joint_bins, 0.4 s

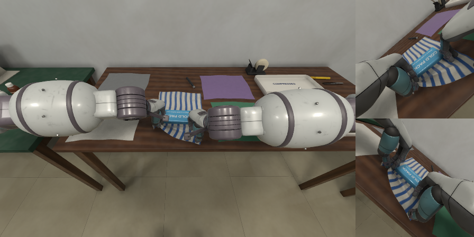R joints 113 50 -101 136 -147 75 -96, 582 -76 830, 5 0 -100, 98 21 5, 45, tips 21 26 153, 30 91 155, 6 90 155. L joints 108 51 -91 130 40 -75 74, 625 88 842, 1 1 -100, -98 21 -1, 0, tips 22 -52 151, 31 -70 153, 6 -67 152. Torso joints 376. Base. Head 0 49. Camera 232 0 1323, 66 0 -75, 0 -100 0

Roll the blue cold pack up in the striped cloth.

127 128 128 128 127 128 128 99 128 128 128 128 128 128 128 128 128 128 128 128 128 128 128 128 0 128 128 128 128 128 128 128 128 128 128 128 128 128 128 128
